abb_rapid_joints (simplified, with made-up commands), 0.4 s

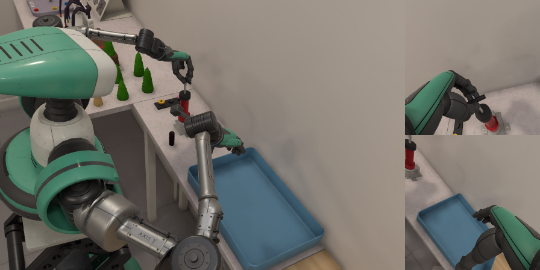R joints 102 63 -78 132 -103 76 -131, 417 -117 266, 0 0 -100, 92 40 0, 96, tips 15 -12 123, 21 106 124, 4 106 125, -13 107 122, -28 104 102. L joints -17 93 29 127 62 -59 70, 493 311 240, 22 -20 -96, -94 -32 -15, 4, tips 15 -37 124, 24 -57 125, 6 -57 124, -10 -42 56, -22 -41 51. Torso joints 268. Base. Camera 8 -799 1057, 34 66 -67, 91 -40 7
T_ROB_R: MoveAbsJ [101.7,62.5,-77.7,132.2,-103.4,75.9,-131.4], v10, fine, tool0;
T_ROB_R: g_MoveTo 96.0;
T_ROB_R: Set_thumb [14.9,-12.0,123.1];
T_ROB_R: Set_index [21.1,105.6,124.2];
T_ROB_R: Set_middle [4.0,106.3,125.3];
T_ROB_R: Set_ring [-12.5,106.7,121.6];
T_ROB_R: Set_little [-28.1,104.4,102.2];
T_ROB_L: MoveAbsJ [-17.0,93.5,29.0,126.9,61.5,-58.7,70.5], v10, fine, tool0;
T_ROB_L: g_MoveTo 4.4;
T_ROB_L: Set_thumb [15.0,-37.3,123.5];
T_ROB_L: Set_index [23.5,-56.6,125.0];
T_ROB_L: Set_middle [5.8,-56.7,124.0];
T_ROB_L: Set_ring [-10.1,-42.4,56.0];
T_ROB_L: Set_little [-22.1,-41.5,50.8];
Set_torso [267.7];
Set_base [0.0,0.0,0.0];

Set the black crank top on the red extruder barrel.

T_ROB_R: MoveAbsJ [101.7,62.6,-77.7,132.2,-103.4,75.9,-131.5], v10, fine, tool0;
T_ROB_L: MoveAbsJ [-16.8,93.4,27.3,111.5,104.9,-46.9,6.8], v200, fine, tool0;
T_ROB_L: g_MoveTo 0.0;
T_ROB_L: Set_thumb [17.1,-55.2,116.5];
T_ROB_L: Set_index [21.8,-47.2,121.5];
T_ROB_L: Set_middle [5.4,-49.2,120.5];
T_ROB_L: Set_ring [-10.6,-41.8,56.6];
T_ROB_L: Set_little [-21.7,-41.5,51.1];
Set_base [0.2,0.0,0.0];
